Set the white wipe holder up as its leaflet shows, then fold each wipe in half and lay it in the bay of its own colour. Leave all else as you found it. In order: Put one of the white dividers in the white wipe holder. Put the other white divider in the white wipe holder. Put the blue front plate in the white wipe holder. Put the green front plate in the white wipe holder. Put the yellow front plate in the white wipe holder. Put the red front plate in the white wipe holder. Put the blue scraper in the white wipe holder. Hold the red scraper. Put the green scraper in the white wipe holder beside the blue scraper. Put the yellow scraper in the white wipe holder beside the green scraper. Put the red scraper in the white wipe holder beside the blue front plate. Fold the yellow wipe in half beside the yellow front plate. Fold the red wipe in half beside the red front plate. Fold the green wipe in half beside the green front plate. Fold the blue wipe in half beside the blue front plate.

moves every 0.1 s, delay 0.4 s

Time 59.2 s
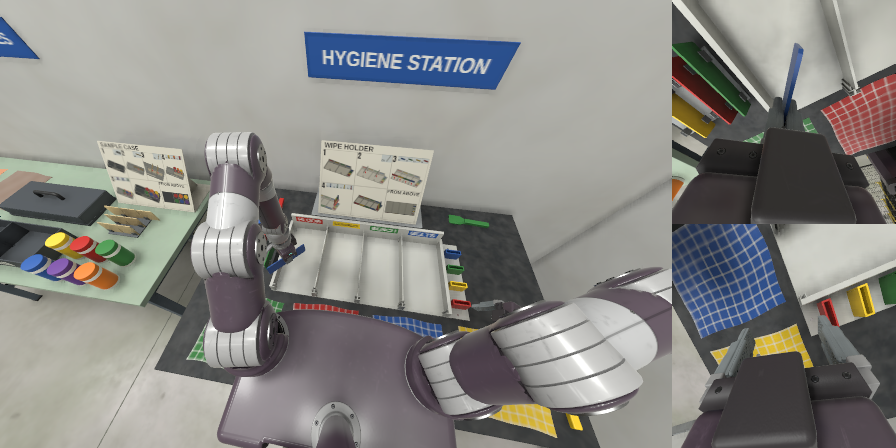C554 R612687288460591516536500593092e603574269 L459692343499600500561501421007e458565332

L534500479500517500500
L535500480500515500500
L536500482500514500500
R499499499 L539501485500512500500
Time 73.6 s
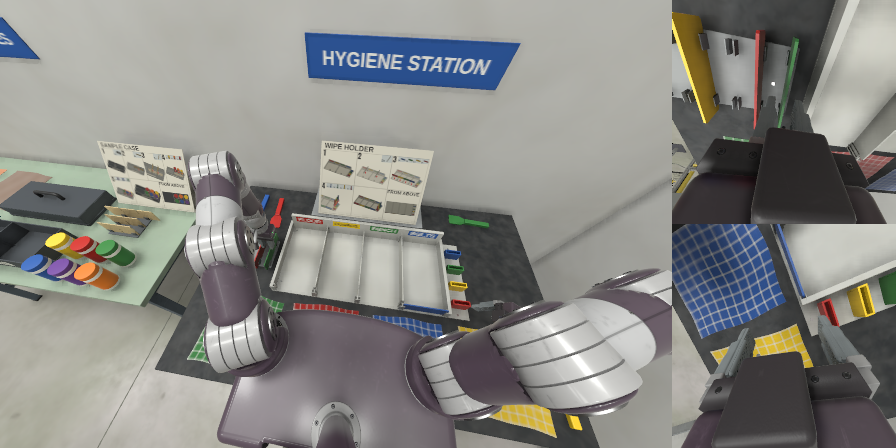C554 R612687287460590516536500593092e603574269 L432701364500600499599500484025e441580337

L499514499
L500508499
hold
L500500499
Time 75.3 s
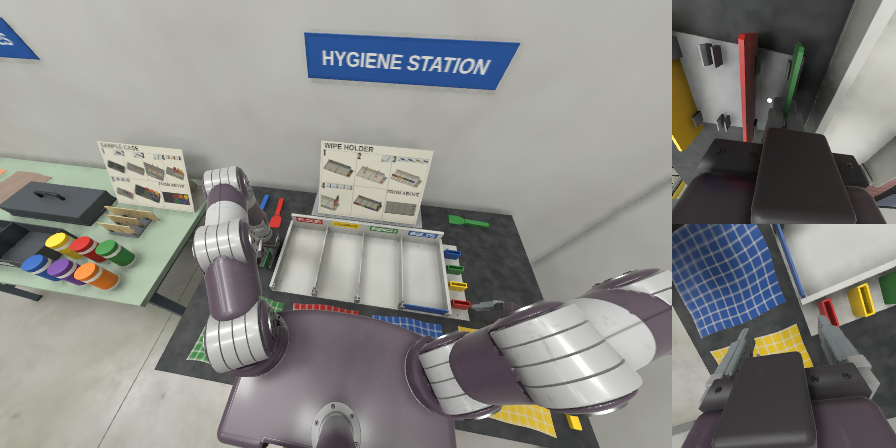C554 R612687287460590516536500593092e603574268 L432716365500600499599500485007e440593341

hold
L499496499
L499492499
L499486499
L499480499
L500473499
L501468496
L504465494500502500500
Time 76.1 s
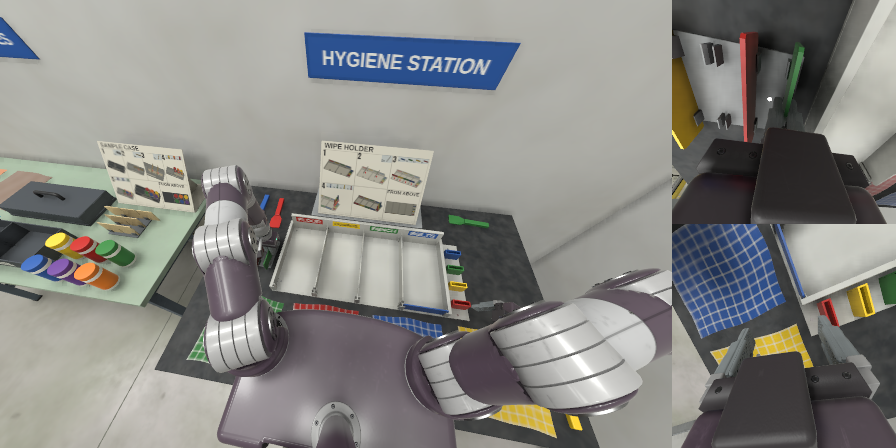C554 R612687287460590516536500593092e603574268 L432714365500600499599500485007e440592340

L508467492500504500500
L513476489500508500500
L518485486500512500500
L522493484500514500500
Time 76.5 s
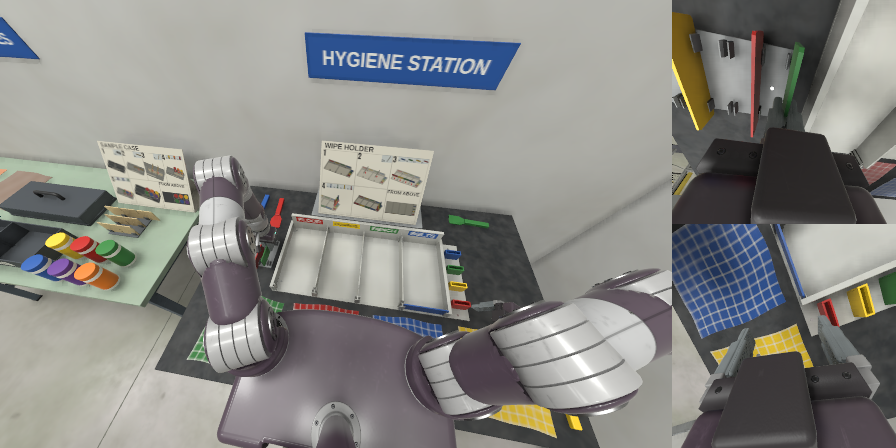C554 R612687287460590516536500593092e603574268 L433704364500600500599500485007e441582338

L524497483500515499500
L524499483500516499500
L524499483499517500500
L524499482499517500500
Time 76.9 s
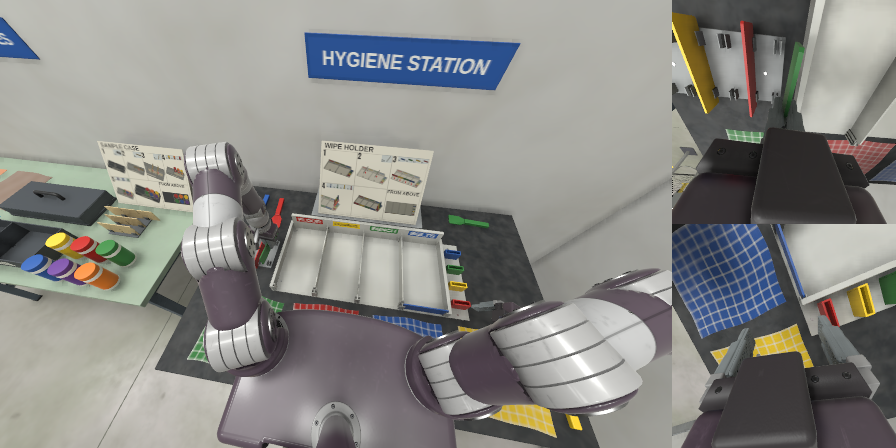C554 R612687288460590516536500593092e603574269 L438694361499600501597501474007e446572334

L524498482500516499500
L524499482500516499500
L524498483500516500500
L524499482500516500500
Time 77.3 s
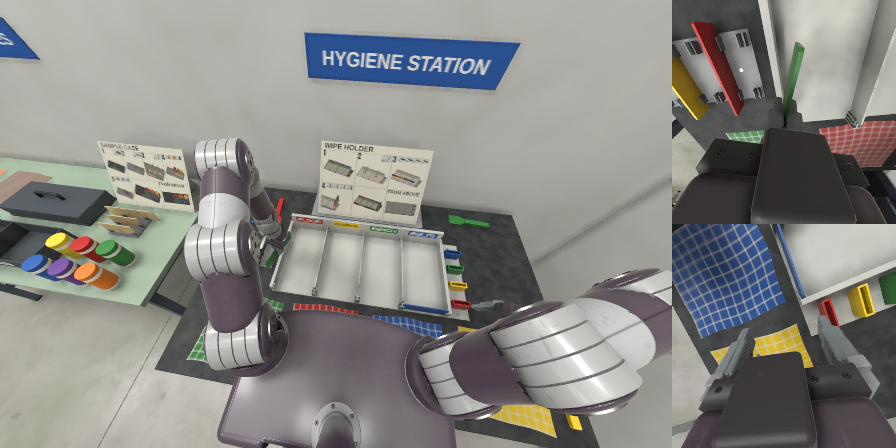C554 R612687288460591516536500593092e603574269 L447693355500600501589501455007e452569332

L523498483500516499500
L523499482499516499500
L523499482499516500500
L524499483500516500500
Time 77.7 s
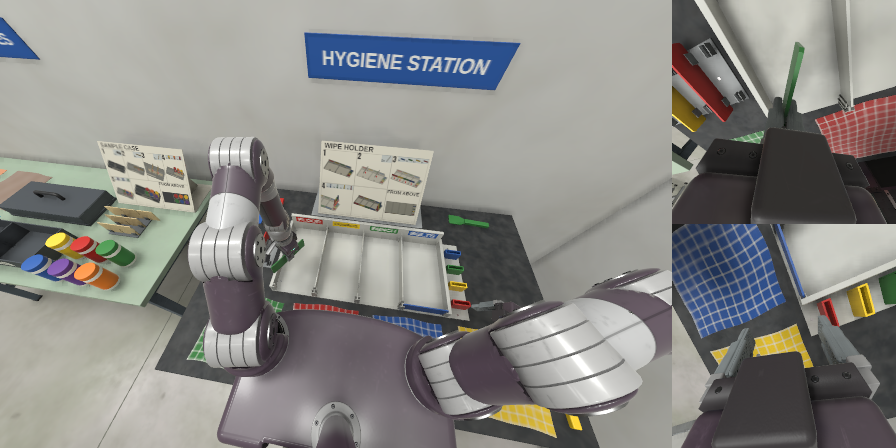C554 R612687288460591516536500593092e603574269 L459693347499600500574501433007e460567331

L524499483500516500500
L524499482500517500500
L523499482500516500500
L524500482500516500500
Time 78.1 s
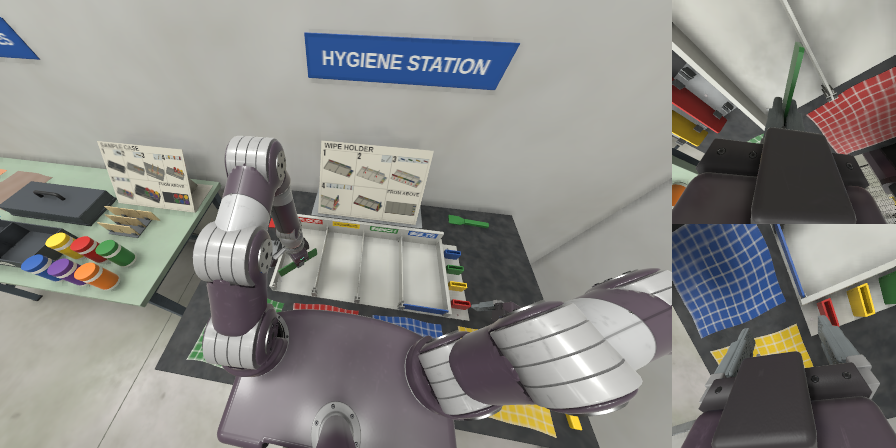C554 R612687288460590516536500593092e603574269 L468692341500600500559500419007e469566329

L525501482500516500500
L529502482500515500500
L534503482501514500500
L537504483501514500500
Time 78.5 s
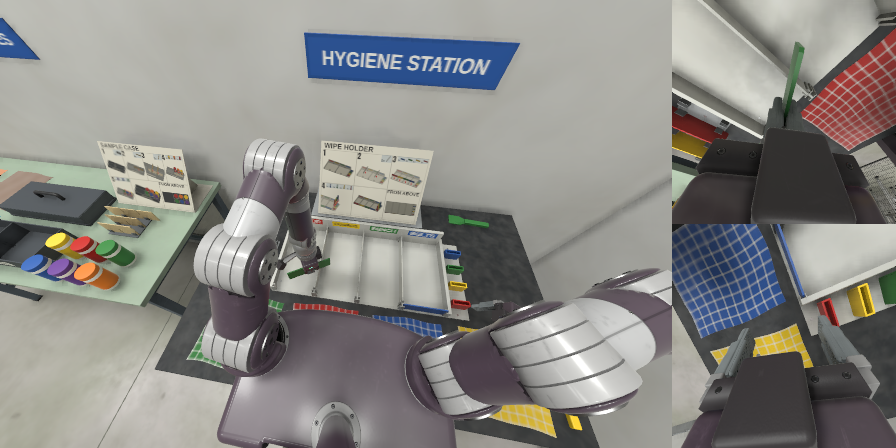C554 R612687288460590516536500593092e603574269 L480692334500600500535500406007e478565324

L539504483500514500500
L540504483500514500500
L541505483500513499500
L540506484500511499500
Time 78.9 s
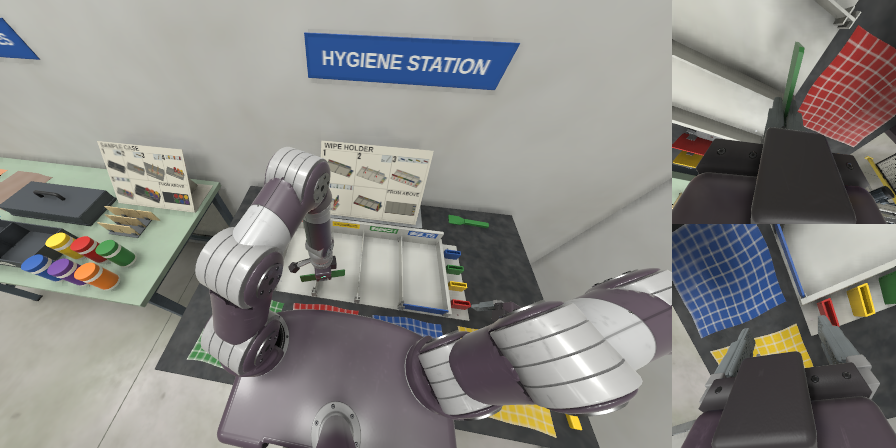C554 R612687288460591516536500593092e603574269 L493692327500600500513500401007e489566318

L538506487500508499500
L534505490500505499500
L529505493
L522504495
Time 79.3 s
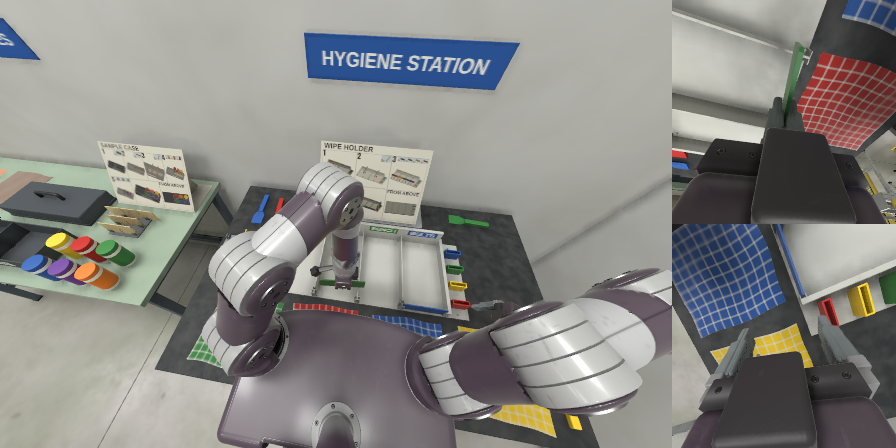C554 R612687288460591516536500593092e603574269 L510694321499600500493500400007e502568311

L515502497
L506501499
hold
L499499500
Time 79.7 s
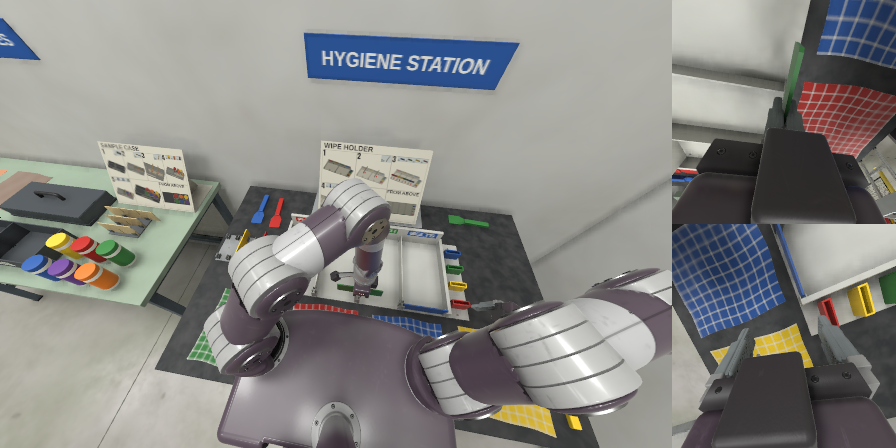C554 R611687288460590516536500593092e603574269 L525697317499600500484500401007e511571305

hold
L500500499
L504501498
L510502496
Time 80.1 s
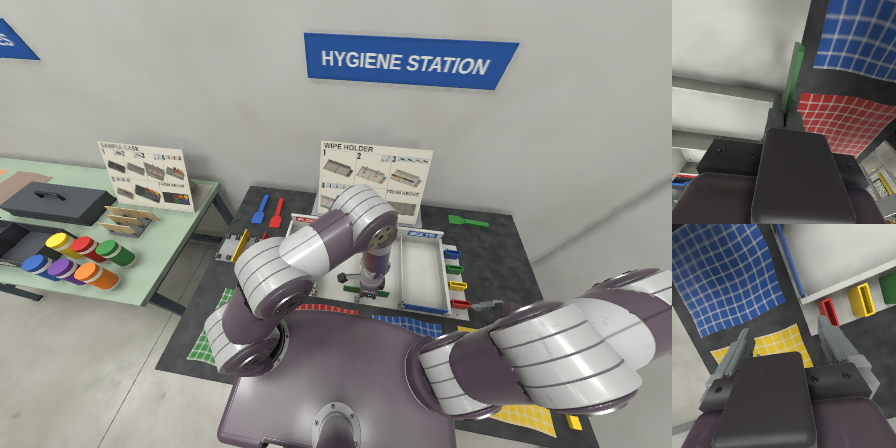C554 R611687288460590516536500593092e603574269 L529698316500600500485500401007e513573304

L517504494
L523506493
L523507493
L521507493
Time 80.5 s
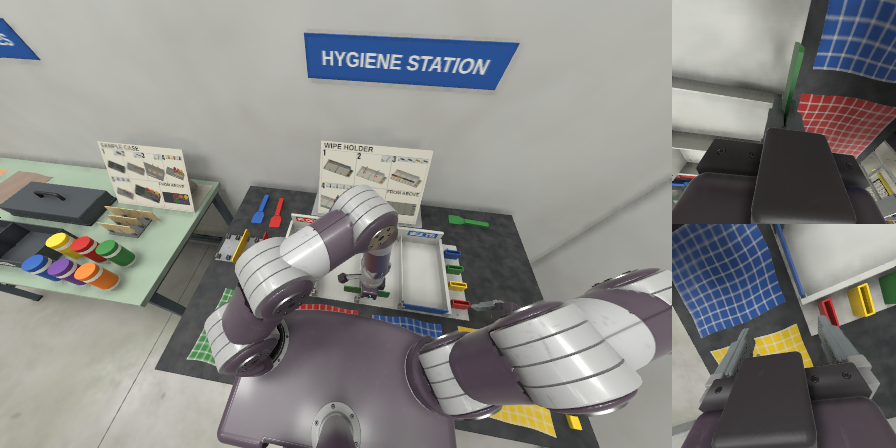C554 R611687288460590516536500593092e603574269 L529698316500600500485500401007e514573304

L514507495
L507507498
L502506499
L500505499
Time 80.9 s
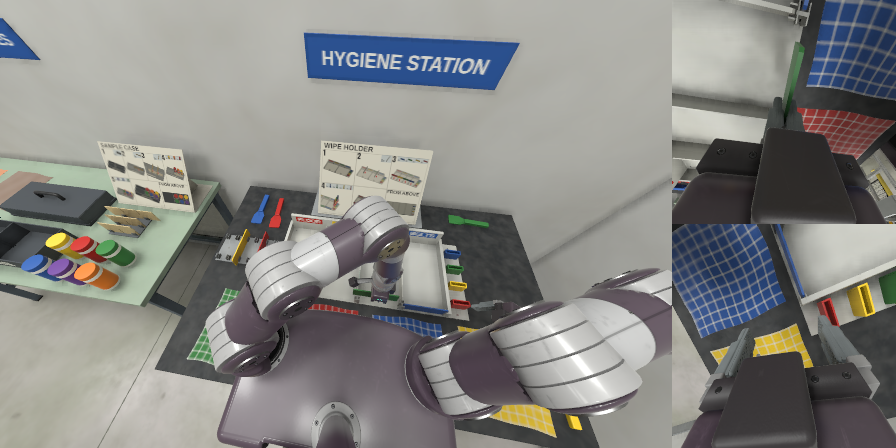C554 R611687288460590516536500593092e603574269 L538700314499600500485500401007e519577301

hold
hold
hold
hold
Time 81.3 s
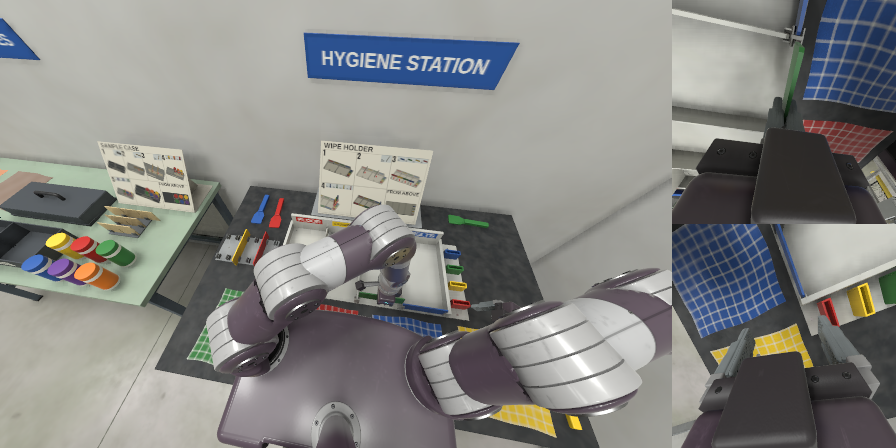C554 R611687288460590516536500593092e602574269 L543704312500600500485500401007e521581300

L498501500
L498502500
L498503499
L499504499
L499504499
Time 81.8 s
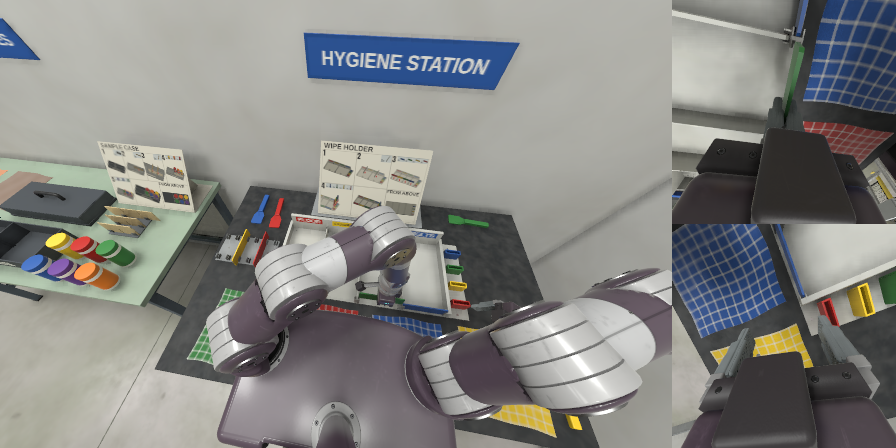C554 R611687288460590516536500593092e603574269 L543704312500600500485500401007e522581300

L499503500
L499503500
L499504500
L499504500
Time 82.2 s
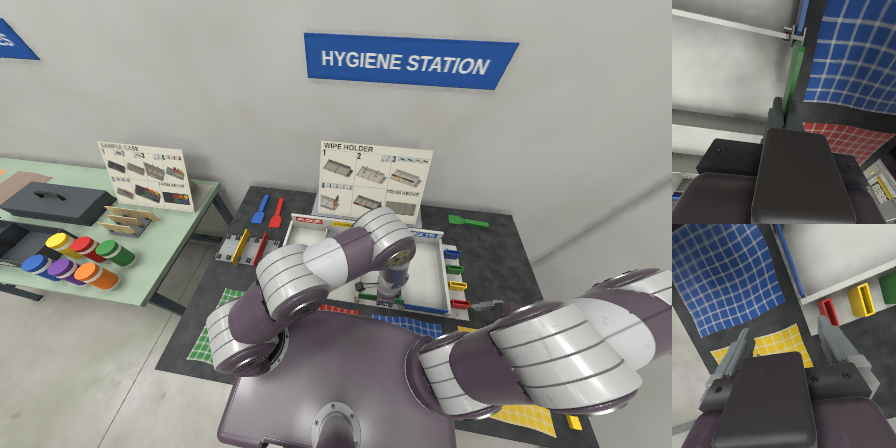C554 R611687288460590516536500593092e603574269 L543706312500600500485500401007e522583300

L499504500
L499503500
L499503500
hold
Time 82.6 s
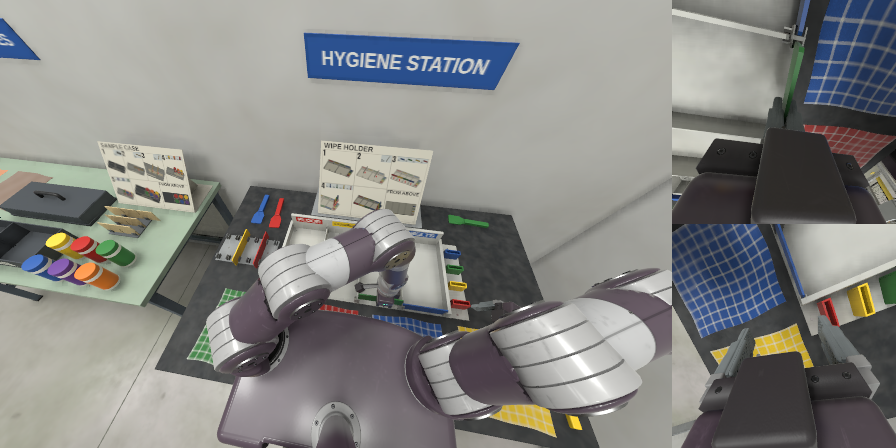C554 R611687288460590516536500593092e603574269 L543708312500600500485500401007e523584301

hold
hold
L499500500
L499502500
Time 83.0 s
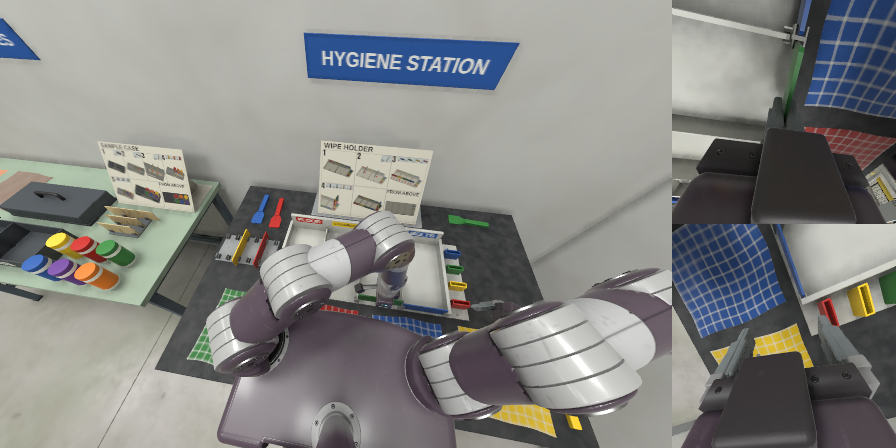C554 R611687288460590516536500593092e603574269 L542710312500600500485500401007e523586301

L499504499
L499505499
L499506500
L499505500
L499505500
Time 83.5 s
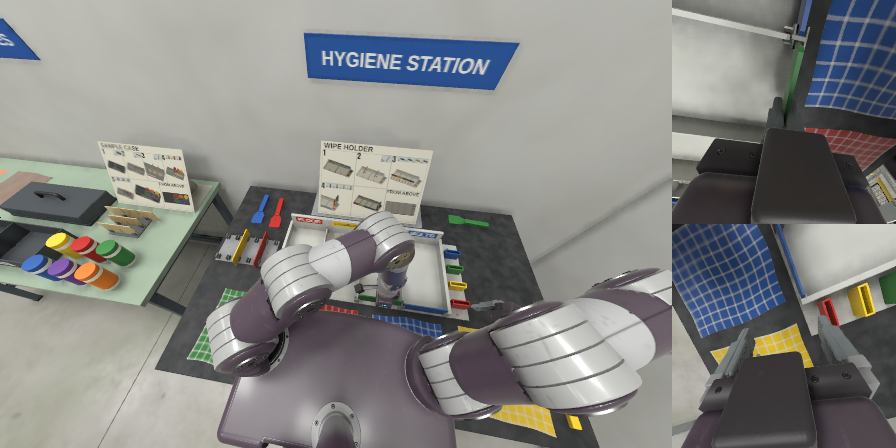C554 R611687288460590516536500593092e603574269 L542710312500600500485500401007e523586301

L499505500
L499505500
L499505500
L499505499
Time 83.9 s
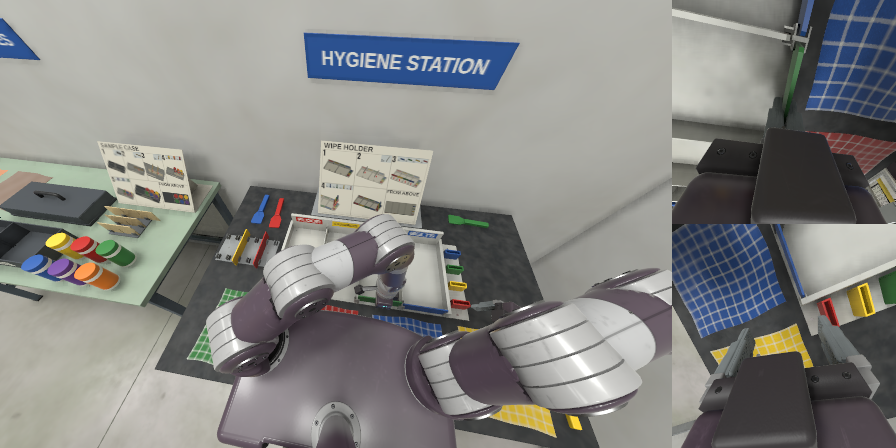C554 R611687288460590516536500593092e602574269 L542713312500600500485500401007e524589301

L499505499
L499505500
L499507500
L499499500
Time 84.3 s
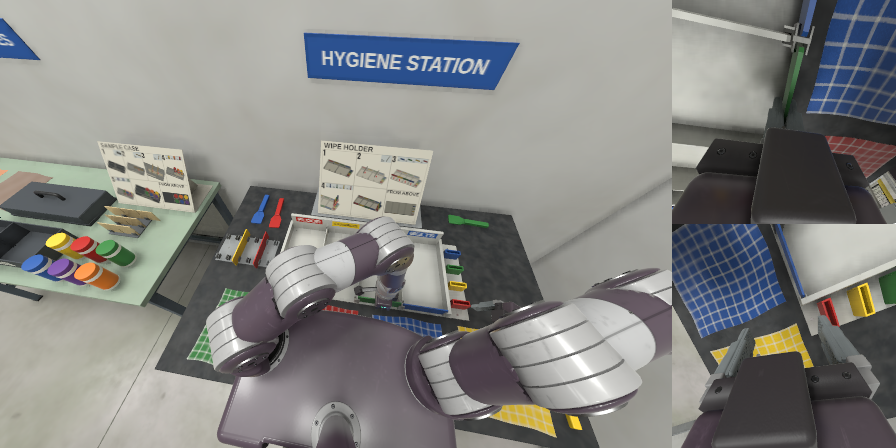C554 R611687288460590516536500593092e602574269 L542715312500600500485500401007e524591302

hold
hold
hold
hold
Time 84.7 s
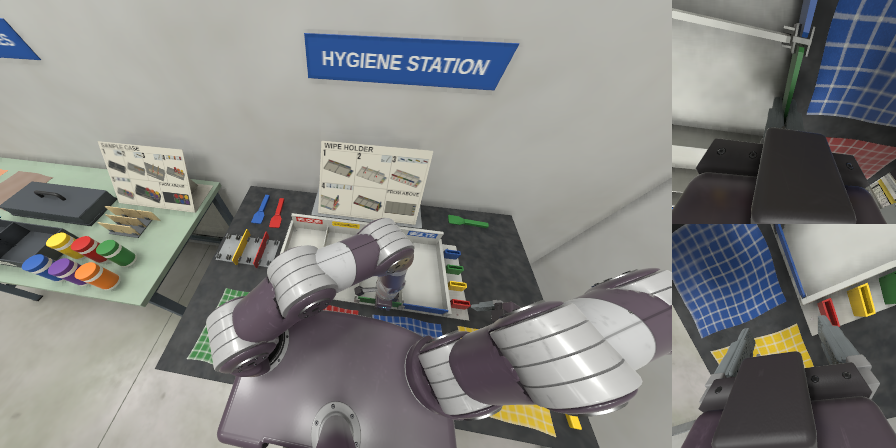C554 R611687288460590516536499593092e603574270 L543716313500600500485500401007e525592302

hold
L499500500500500500508
hold
L499499499500500500511
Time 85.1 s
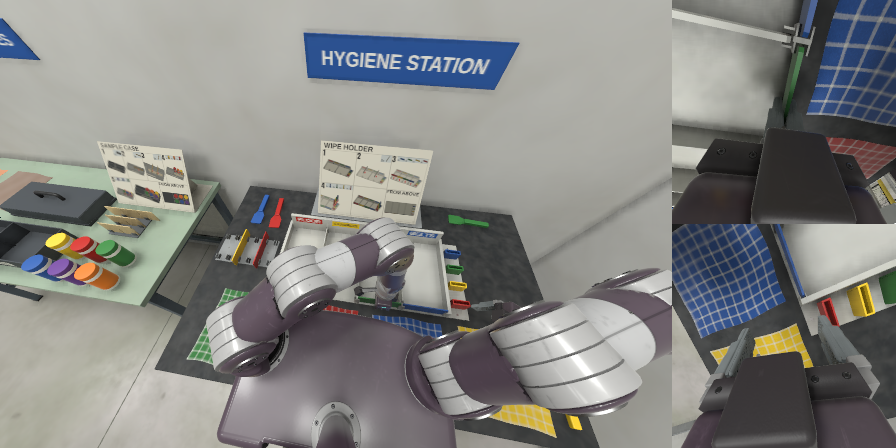C554 R611687288460590516536500593092e602574269 L542716312500600500485500401007e524591302

hold
L499497499500500500506
L499490500
L499482500
